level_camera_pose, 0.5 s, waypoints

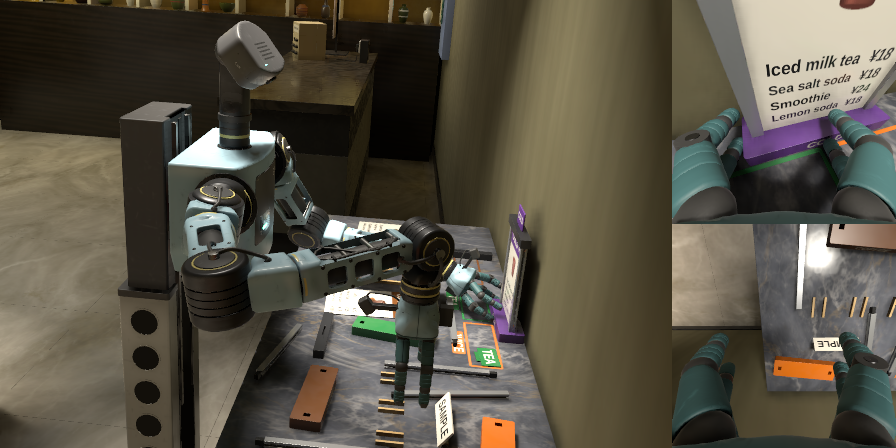R 149 587 958, 0 100 0, 10 0 100, 112, tips 19 -66 131, 19 66 131, -19 66 131, -19 -66 131. L 440 749 1572, 85 41 -34, -38 0 -93, 92, tips 19 54 131, 19 -54 131, -19 -53 131, -19 54 131. Base. Camera 782, 2 34 94, 100 -5 0
R537647490500600500510500600112t500500500i500500500m500500500r500500500 L610687643585541466462500407092t500500500i500500500m500500500r500500500 B500500500

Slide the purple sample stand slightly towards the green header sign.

Lt500499500m500507501r500499500
